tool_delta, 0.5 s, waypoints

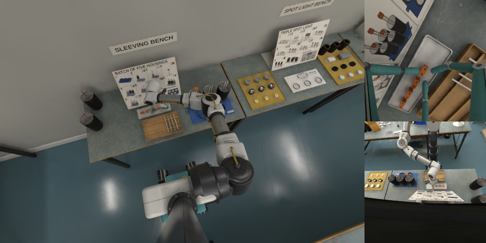R -173 1152 542, 0 100 0, 31 0 -95, 31, tips 0 -22 168, 19 11 167, -19 11 167. Base. Camera 1158, 0 93 36, 100 0 0

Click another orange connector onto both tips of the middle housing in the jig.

R501500511500500500494t500502500i498499500m502499500 B500500500
